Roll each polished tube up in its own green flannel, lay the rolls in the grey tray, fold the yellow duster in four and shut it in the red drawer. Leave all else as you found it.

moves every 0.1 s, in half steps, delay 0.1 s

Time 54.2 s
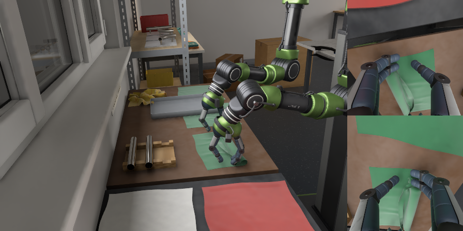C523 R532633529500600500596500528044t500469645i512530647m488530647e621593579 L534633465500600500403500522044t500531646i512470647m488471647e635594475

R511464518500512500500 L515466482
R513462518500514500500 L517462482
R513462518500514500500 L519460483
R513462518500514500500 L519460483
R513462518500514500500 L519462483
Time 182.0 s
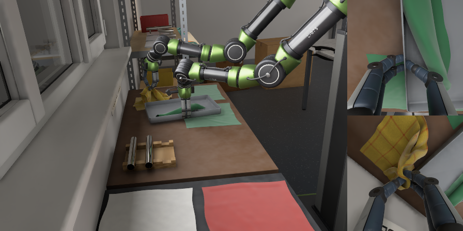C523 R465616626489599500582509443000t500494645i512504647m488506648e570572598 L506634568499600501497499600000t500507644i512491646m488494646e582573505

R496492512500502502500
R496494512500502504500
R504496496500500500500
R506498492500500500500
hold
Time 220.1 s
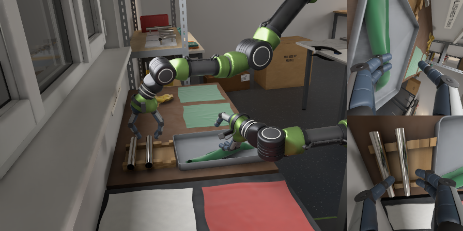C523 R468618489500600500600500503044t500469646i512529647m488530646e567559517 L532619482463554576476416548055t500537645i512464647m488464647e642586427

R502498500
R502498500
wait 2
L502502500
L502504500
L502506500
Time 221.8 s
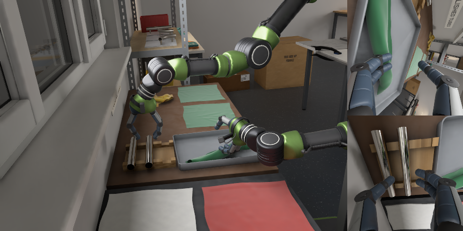C523 R467618489500600500600500503044t500469646i512529647m488530646e567558516 L532622482463553576477415548055t500537645i512464647m488464647e641586427

L502506502
L502506502
L502508502
L502508500
L502508500
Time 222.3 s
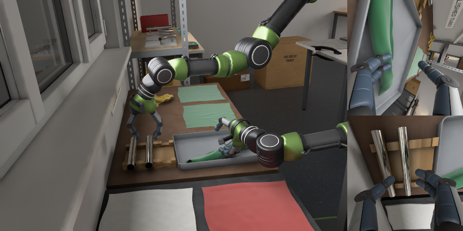C523 R467617489500600500600500503044t500469646i512529647m488530646e567558516 L532624482463553576477415548054t500537645i512465647m488465646e641586427

L502498500i500498500
Li500497500
Li500496500m500496500
Lm500496500
Li500497500
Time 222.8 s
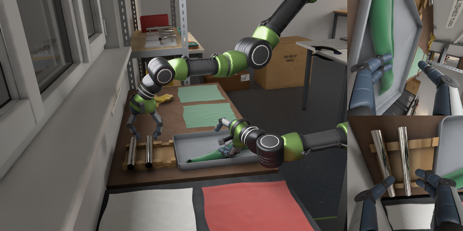C523 R467618489500600500600500503044t500469646i512529647m488530646e567558516 L532624482463553576477415548055t500537645i512465646m488465646e641586427

Li500497501m500497501
hold
L500500502
L500500504
L496500510
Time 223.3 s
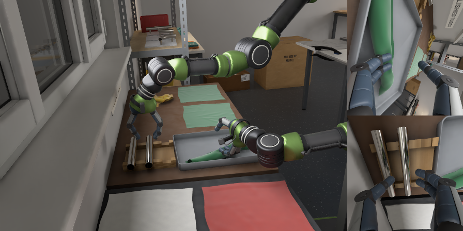C523 R467618489500600500600500503044t500469646i512529647m488530646e567558516 L532624482463553576477415548056t500537645i512464647m488464647e641586427

L493500516
L491500522
L491502524
L491502524i500497500
L491502524
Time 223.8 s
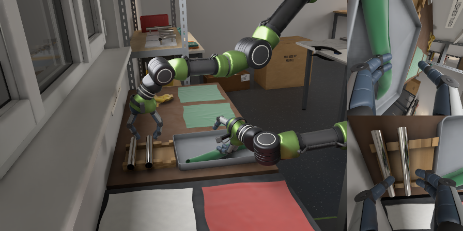C523 R467617489500600500600500503044t500469646i512529647m488530646e567558516 L530623486463553576477415548055t500537645i512465647m488465647e639586427

L491502524
L489502526i500496500
L489502526m500496500
L491500526m500495500
L491502524i500495500
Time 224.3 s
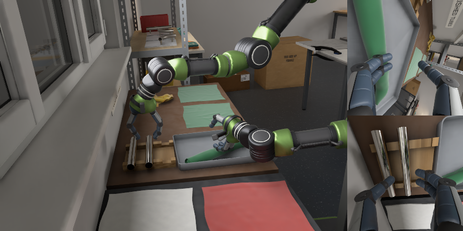C523 R467617489500600500600500503044t500469646i512529647m488530646e567558516 L528623490463553576477415548055t500537645i512465646m488465647e636586427

L491502526
L491502526
L491502526
L491502524
L491504526
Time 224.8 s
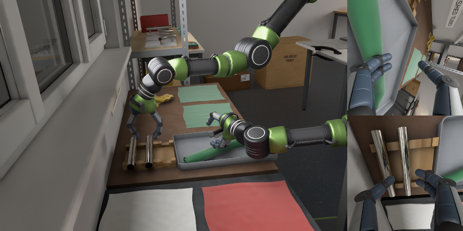C523 R467617489500600500600500503044t500469646i512529647m488530646e567558516 L526623495463554576477416548056t500537645i512464646m488464647e633586428

L491504526
L491504526
L491502524i500496501
L491504524
L491504524
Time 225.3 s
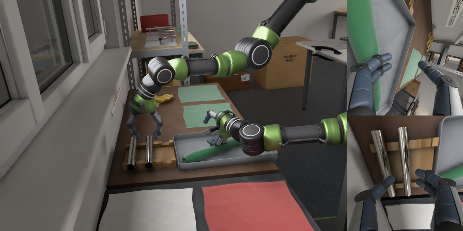C523 R467617489500600500600500503044t500469646i512529647m488530646e567558516 L524623499463554576477416548056t500537645i512463647m488463647e630586428

L491502524
L491502522
L491502522
L491502522i500499499
L491502524i500500499m500499500
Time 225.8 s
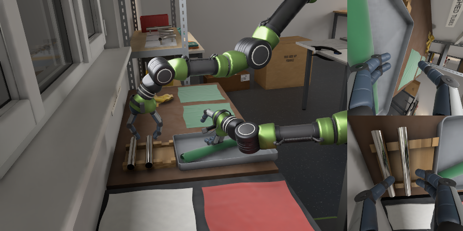C523 R467617489500600500600500503044t500469646i512529647m488530646e567559517 L522624503463553576477415548059t500537645i512461647m488461647e627586429

L491500524i500502499m500501500
L491500522i500503500m500503500
hold
hold
hold
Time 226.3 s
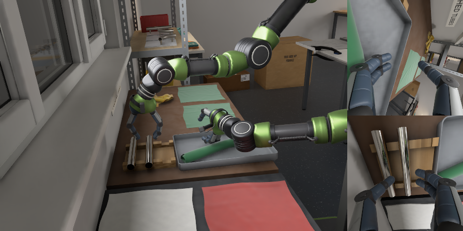C523 R467617489500600500600500503044t500469646i512529647m488530646e567559516 L520624507463553576477415548056t500537645i512464647m488464647e625586431

hold
L502496500
L502494500
L502490500
L502486500
L502482500498500498500
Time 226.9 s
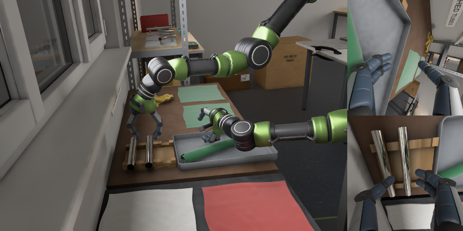C523 R467618489500600500600500503044t500469646i512529647m488530646e567559517 L520623507463553576477415548056t500537645i512464647m488464647e625586430

L504480498494502498500
L506480494486502494500
L508486488478502491500
L511490482470502487500
L513494478465502483500
